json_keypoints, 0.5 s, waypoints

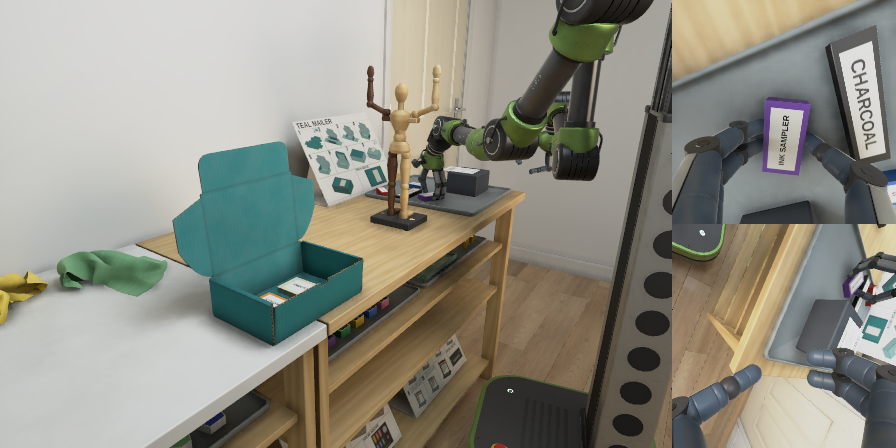R 213 -469 98, 59 14 -79, 73 32 60, 42, tips 0 -30 129, 12 29 131, -12 29 130. L 482 -281 24, -3 2 -100, 78 -62 -4, 36, tips 0 27 145, 12 -26 146, -12 -26 146. Base. Camera 126 1216 436, 41 -85 -32, -90 -43 -1
{"right": {"points": [141.8, -486.1, 193.2, 190.3, -478.8, 79.4, 235.7, -459.0, 117.0], "thumb": [0.0, -30.1, 129.2], "index": [11.5, 29.3, 130.6], "middle": [-11.5, 29.1, 130.4]}, "left": {"points": [485.5, -283.4, 144.0, 503.8, -298.7, 23.1, 459.8, -263.9, 25.1], "thumb": [0.0, 26.9, 144.6], "index": [11.5, -26.3, 146.5], "middle": [-11.5, -26.4, 146.2]}, "base": [0.0, 0.0, 0.000]}

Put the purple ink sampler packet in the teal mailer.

{"right": {"points": [141.9, -486.0, 193.2, 190.6, -478.8, 79.6, 235.6, -459.1, 116.8], "thumb": [0.0, -30.1, 129.1], "index": [11.5, 30.1, 130.8], "middle": [-11.5, 29.0, 130.4]}, "left": {"points": [489.7, -291.9, 218.0, 485.1, -283.3, 96.6, 452.4, -259.9, 106.6], "thumb": [0.0, 11.9, 139.9], "index": [11.5, -13.5, 142.9], "middle": [-11.5, -13.5, 142.8]}}
